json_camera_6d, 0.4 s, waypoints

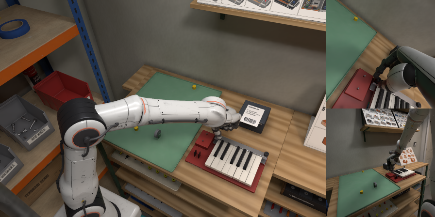R 235 106 1064, 8 72 69, 54 -62 57, 0, tips 7 56 176, 35 75 178, 9 63 99, -14 58 88, -31 57 80. Base. Camera 1801, -9 -69 -71
{"arm": {"position": [0.235, 0.106, 1.064], "rotation": [-0.838, -0.328, 0.436, 0.540, -0.617, 0.573], "gripper": 0.000, "thumb": [0.007, 0.056, 0.176], "index": [0.035, 0.075, 0.178], "middle": [0.009, 0.063, 0.099], "ring": [-0.014, 0.058, 0.088], "little": [-0.031, 0.057, 0.080]}, "base": [0.000, 0.000, 0.000]}

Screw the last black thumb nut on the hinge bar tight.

{"arm": {"position": [0.235, 0.105, 1.064], "rotation": [-0.838, -0.328, 0.436, 0.539, -0.617, 0.573], "gripper": 0.000, "thumb": [0.018, 0.061, 0.175], "index": [0.029, 0.071, 0.175], "middle": [0.009, 0.063, 0.099], "ring": [-0.014, 0.058, 0.089], "little": [-0.030, 0.057, 0.079]}, "base": [0.000, 0.000, 0.000]}
